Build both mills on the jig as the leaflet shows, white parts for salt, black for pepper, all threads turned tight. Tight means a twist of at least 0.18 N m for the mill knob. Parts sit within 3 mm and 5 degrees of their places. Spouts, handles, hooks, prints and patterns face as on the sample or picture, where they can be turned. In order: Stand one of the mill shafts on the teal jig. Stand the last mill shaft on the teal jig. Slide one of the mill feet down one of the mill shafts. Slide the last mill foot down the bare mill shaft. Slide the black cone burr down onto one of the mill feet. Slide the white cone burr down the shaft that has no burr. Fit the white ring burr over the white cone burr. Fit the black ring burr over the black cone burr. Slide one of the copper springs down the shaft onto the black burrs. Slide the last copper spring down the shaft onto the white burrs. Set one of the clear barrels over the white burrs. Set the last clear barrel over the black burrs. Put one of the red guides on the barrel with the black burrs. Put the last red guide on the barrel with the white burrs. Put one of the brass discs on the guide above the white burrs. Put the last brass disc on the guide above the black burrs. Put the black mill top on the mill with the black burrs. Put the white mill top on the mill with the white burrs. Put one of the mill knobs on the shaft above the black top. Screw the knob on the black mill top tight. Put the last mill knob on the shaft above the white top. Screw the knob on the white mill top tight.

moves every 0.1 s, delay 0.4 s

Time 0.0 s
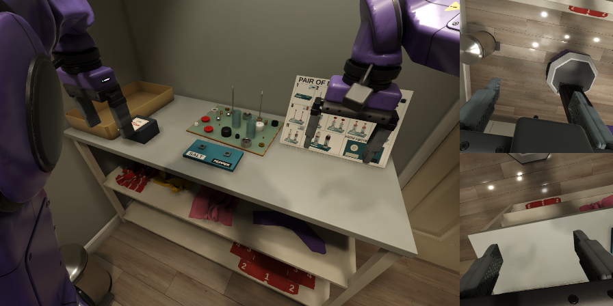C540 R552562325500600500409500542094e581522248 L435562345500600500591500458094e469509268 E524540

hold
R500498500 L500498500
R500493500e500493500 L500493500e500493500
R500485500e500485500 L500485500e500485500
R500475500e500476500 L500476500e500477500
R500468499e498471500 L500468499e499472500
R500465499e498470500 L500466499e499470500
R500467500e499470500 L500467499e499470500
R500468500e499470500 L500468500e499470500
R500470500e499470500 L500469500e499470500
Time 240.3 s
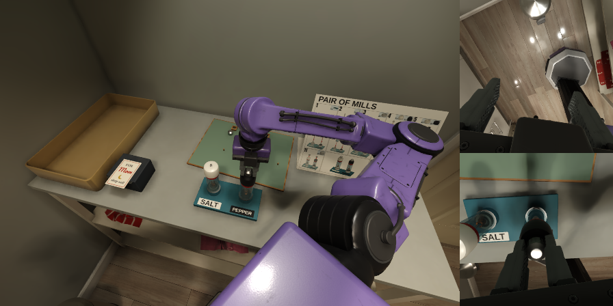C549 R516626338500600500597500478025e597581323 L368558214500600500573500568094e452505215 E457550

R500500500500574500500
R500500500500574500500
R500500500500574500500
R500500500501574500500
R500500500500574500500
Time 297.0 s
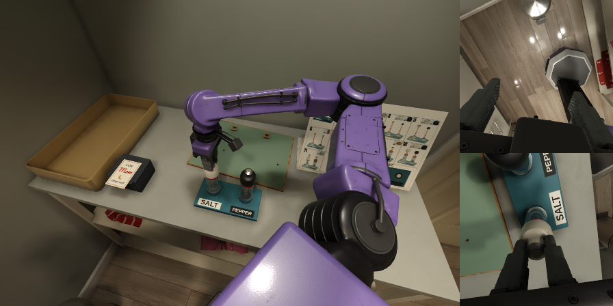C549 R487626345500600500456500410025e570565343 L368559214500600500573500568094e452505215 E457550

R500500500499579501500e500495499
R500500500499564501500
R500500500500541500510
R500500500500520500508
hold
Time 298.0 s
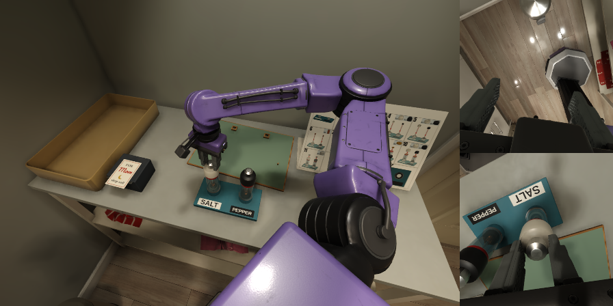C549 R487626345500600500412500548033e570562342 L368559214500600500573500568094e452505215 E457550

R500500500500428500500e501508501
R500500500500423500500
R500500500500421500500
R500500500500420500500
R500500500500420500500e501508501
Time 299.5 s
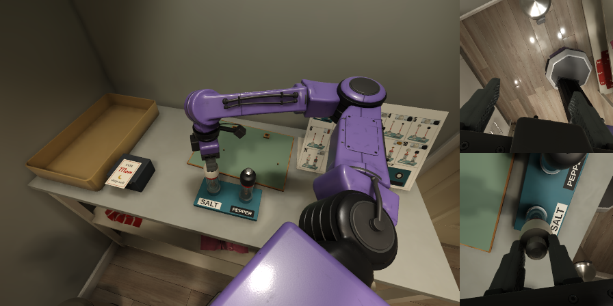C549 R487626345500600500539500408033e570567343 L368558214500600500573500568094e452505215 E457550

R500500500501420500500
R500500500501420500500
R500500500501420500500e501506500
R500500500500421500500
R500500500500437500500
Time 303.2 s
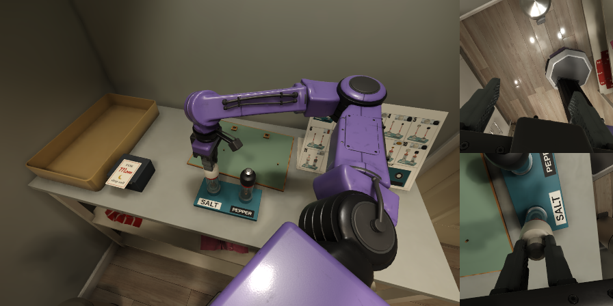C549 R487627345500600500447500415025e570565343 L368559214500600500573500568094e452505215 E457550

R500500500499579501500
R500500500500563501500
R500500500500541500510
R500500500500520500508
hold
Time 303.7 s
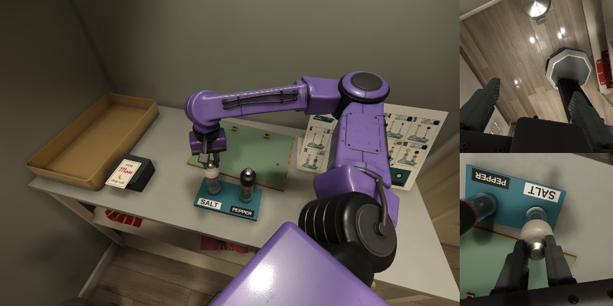C549 R487626345500600500400500493025e570563342 L368559214500600500573500568094e452505215 E457550

hold
R500499499500499500500
R500499499500483500500
R500499499500460500500e501507501
R500500500500440500500
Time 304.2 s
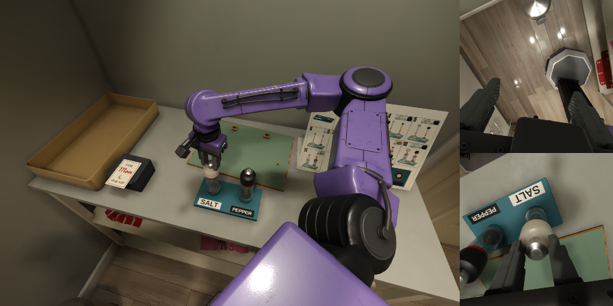C549 R487626345500600500412500548033e570561342 L368559214500600500573500568094e452505215 E457550

R500501500500428500500
R500501501500423500500
R500500500500421500500e501508501
R500499500500420500500
R500500500500420500500
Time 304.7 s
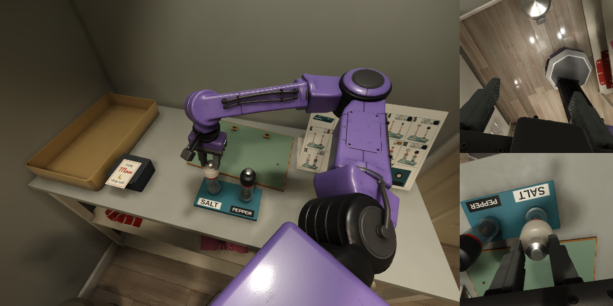C549 R487626345500600500402500520033e570562342 L368559214500600500573500568094e452505215 E457550

R500500500501420500500
R500500500501420500500e500508501
R500500500500420500500
R500500500500420500500
R500500500500421500500
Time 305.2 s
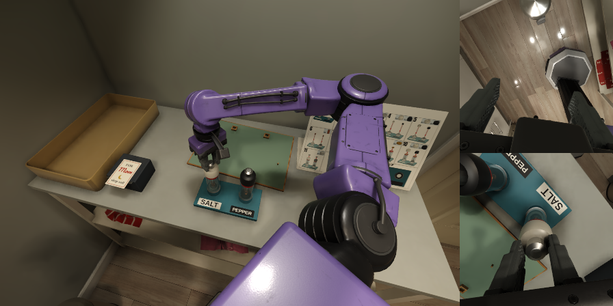C549 R487626345500600500440500420033e570565342 L368559214500600500573500568094e452505215 E457550

R500500500500421500500
R500500500500421500500e502506500
R500500500500420500500
R500500500501420500500
R500499500501420500500
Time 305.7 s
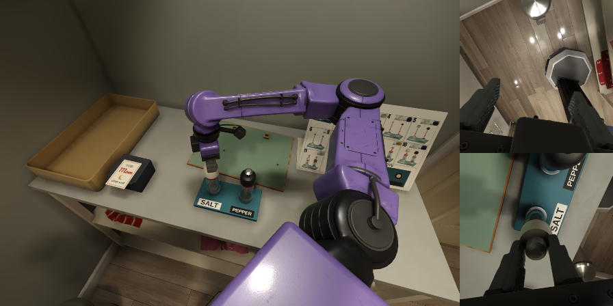C549 R487627345500600500529500404033e570568343 L368559214500600500573500568094e452505216 E457550

R500500500500420500500e500507501
R500500500500420500500
R500500500500420500500
R500500500500421500500
R500500500500437500500
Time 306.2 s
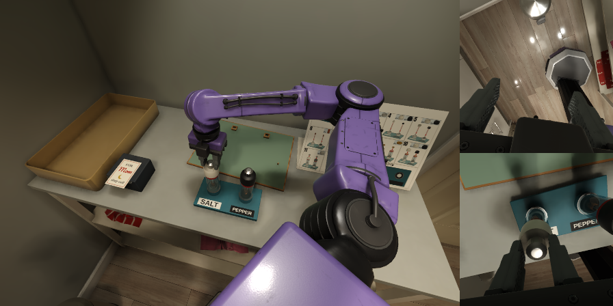C549 R487626345500600500597500477033e571569343 L368558214500600500573500568094e452505215 E457550

R500500500500460500500
hold
hold
hold
hold
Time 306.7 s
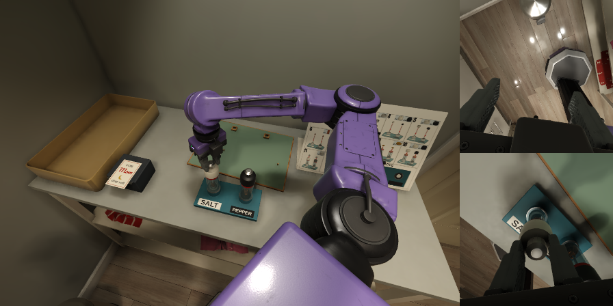C549 R486627345500600500566500575033e570572343 L368559214500600500573500568094e452505215 E457550

R500500499500500500481
hold
hold
hold
hold
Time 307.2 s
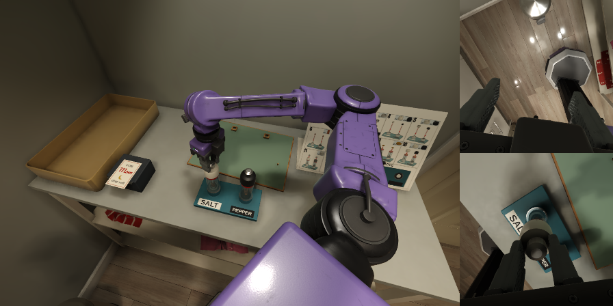C549 R486627345500600500558500582033e570572343 L368559214500600500573500568094e452505216 E457550

R500500500500516500500e501503500
R500500500500539500500
R500500500500560500500
R500500500500573500500
R500500500500577500500
R500500500500579500500e500496500
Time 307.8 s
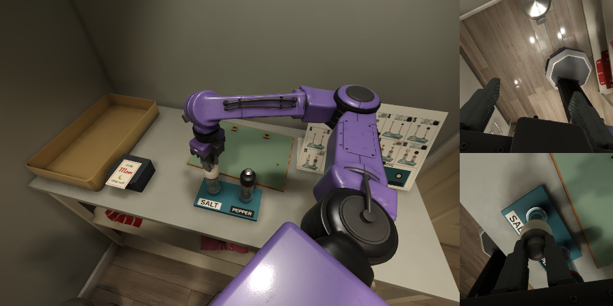C549 R486626345500600500567500574024e570572343 L368559214500600500573500568094e452505215 E457550

R500500500500580500500
R500500500500580500500
R500500500500580501500
R500500499500580501500
R500500499500580501500e502495499
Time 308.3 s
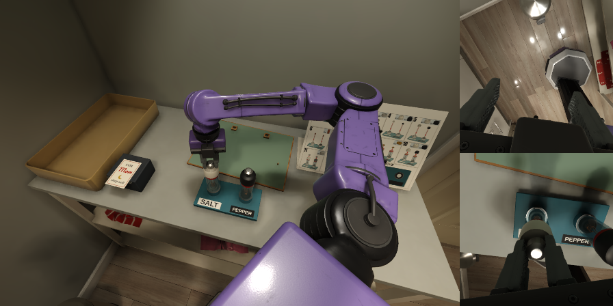C549 R486626345500600500600500496024e570570343 L368558214500600500573500568094e452505215 E457550

R500500500499580500500
R500500500499580500500
R500500500499580500500e499497500
R500500500500580500500
R500500499500580500500
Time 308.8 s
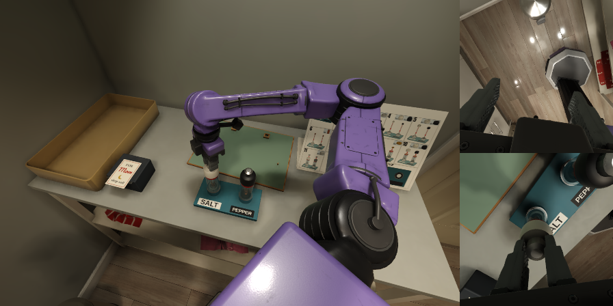C549 R487627345500600501537501407024e571567343 L368559214500600500573500568094e452505215 E457550

R500500500500579500500
R500500500499579501500
R500500500499580501500e500496499
R500500500500580501500
R500500499500580500500
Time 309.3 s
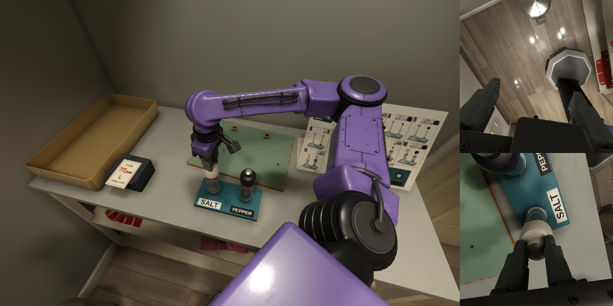C549 R487627345500600501447501415024e570566343 L368559214500600500573500568094e452505215 E457550

R499500500500579500500
R500500500500563501500
R500500500500541501510
R500500500500520501509
R500500500500506500500
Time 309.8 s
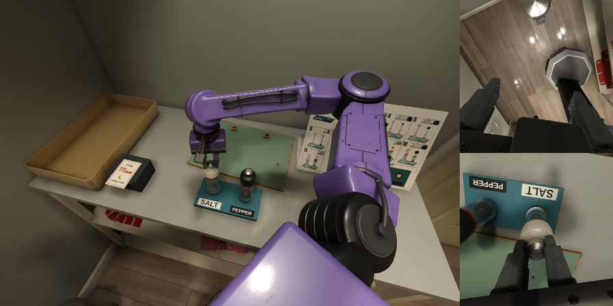C549 R487627345500600500401500514024e570562342 L368559214500600500573500568094e452505215 E457550

R500500500500485500500e499506501
R500500500500461500500
R500500500500440500500
R500500500500428500500
R500500500500423500500
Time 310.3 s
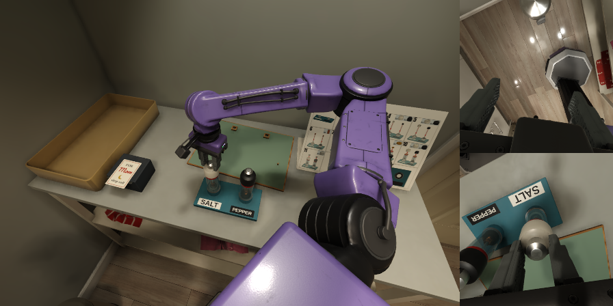C549 R487627345500600500411500545033e570561342 L368559214500600500573500568094e452505215 E457550

R500500500500421500500e501508501
R500500500500420500500
R500500500500420500500
R500500500501420500500
R500500500501420500500e499508501
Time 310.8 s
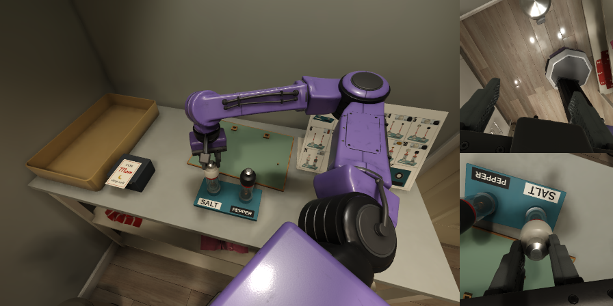C549 R486627345500600500408500461033e570564342 L368559214500600500573500568094e452505215 E457550

R500500500501420500500
R500500500500420500500
R500500500500420500500
R500500500500421500500
R500500500501421500500e501506500
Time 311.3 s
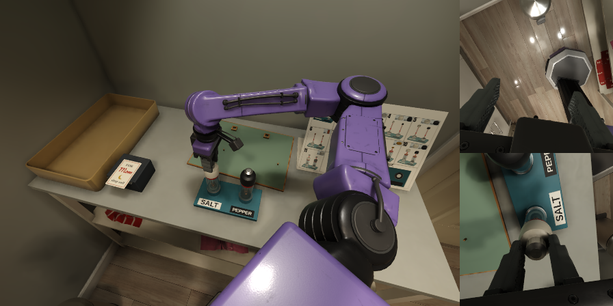C549 R486627345499600500478500403033e570566342 L368559214500600500573500568094e452505215 E457550

R500499500501421500500
R500500500501420500500
R500499500500420500500
R500500500500420500500e499507501
R500500500500420500500
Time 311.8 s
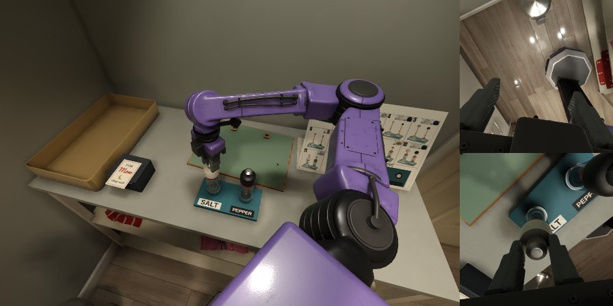C549 R486627345499600500573500431033e571568343 L368559214500600500573500568094e452505215 E457549

R500500499500420500500
R501500500501421500500
R500500500501437500500
R500500500500460500500
R500500500500481500500
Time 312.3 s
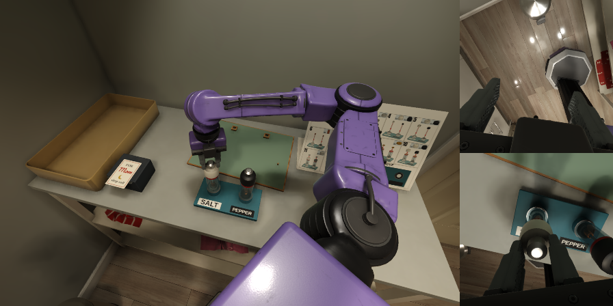C549 R486627345500600500596500529033e571570343 L368559214500600500573500568094e452505215 E457550

hold
hold
hold
R500500500500500500481
hold
